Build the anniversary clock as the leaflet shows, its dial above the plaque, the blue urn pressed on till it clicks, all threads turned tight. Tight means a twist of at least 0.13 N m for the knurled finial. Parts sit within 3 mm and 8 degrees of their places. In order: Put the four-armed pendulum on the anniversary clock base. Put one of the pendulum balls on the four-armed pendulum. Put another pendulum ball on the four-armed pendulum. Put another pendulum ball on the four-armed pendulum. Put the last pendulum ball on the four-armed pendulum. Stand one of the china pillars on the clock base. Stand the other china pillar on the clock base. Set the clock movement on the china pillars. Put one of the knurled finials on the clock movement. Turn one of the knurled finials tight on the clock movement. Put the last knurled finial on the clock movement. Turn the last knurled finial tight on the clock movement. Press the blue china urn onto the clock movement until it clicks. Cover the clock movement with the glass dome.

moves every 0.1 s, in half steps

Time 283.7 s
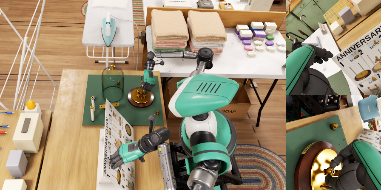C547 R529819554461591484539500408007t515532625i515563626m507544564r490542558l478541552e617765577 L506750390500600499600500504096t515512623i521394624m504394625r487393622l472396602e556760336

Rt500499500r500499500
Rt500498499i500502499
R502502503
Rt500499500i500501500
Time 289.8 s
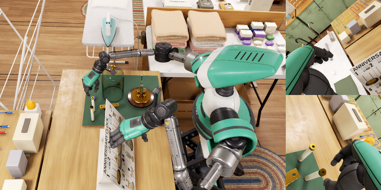C547 R452792518500600500427500432017t515524624i515570626m507543574r491540566l479539559e549744558 L506712390499600499600501504096t515512623i521394624m504394625r487393622l472396602e562725341

R501498502
L502500503500500500500
hold
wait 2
L504498502
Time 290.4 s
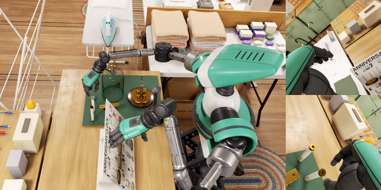C547 R452792518500600500427500432017t515524624i515570626m507543574r491540566l479539559e549744558 L506712390500600499600500504096t515512623i521394624m504394625r487393622l472396602e561725342

Rt500498501i500503501m499500502
Rt500489502i500513502m499499513
Rt500476501i502524501m498514536
Rt501472500i504527499m499546548
Rt501475498i508523497m500557537
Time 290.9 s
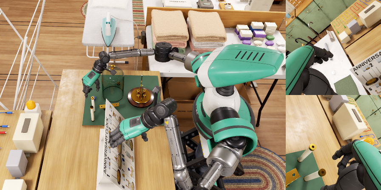C547 R452792518500600500427500432043t514509626i516588627m505547599r491540566l479539559e549744558 L506712390500600499600500504096t515512623i521394624m504394625r487393622l472396602e561725342

Rt500484497m502545516
Rm502526501
Rm501512499
Rt501500500i500499500m500500499
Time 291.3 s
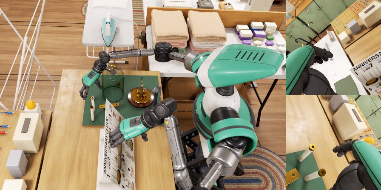C547 R452791518500600500427500432096t515488623i523605624m506604625r491540566l479539559e549744558 L506712390500600499600500504096t515512623i521394624m504394625r487393622l472396602e561725342

R503504500t500506501i500493501m500490500
R503512498t500511501i500488501m500488500
R503516498t500515501i500487500m500487500
R502516496t500513500i500489500m500488500
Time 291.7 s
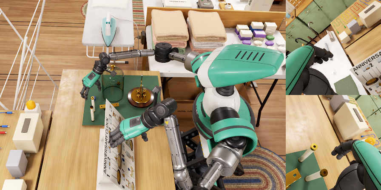C547 R453793517500600500427500432080t515498624i523593626m506592625r491540566l479539559e550744558 L506712390500600499600500504096t515512623i521394624m504394625r487393622l472396602e561725342

R500518497t500512500i500489500m500488500
R502522499498500501500t500513500i500488500m500488500
R503524500t500513500i500488500m500488500
R504526502t500504500i500495500m500495500
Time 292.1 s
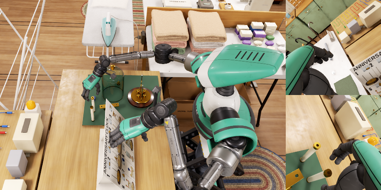C547 R453797516500600500427500432053t515512624i523581625m506579625r491540566l479539559e550746557 L506712390500600499600500504096t515512623i521394624m504394625r487393622l472396602e561725342

R502524503t500503500i500495500m500495500
R501520502t500503500i500495500m500495500
R501514502
Rt500504500i500495500m500495500
